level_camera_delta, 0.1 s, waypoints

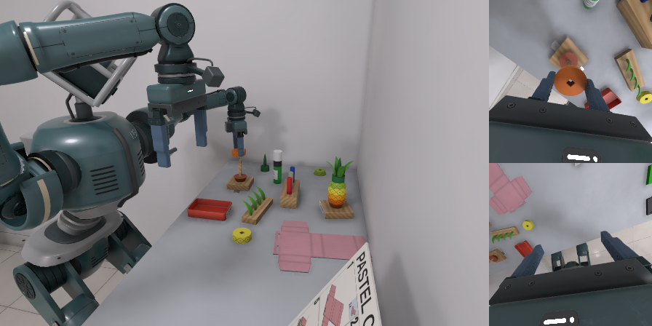R -116 177 549, 0 100 0, -40 0 -91, 110. L -33 381 1153, 2 100 0, 26 -1 -97, 56. Base. Camera 535, -1 35 94, 100 3 0

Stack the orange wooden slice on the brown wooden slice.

R500500500 L500506509500501500490 B500501500
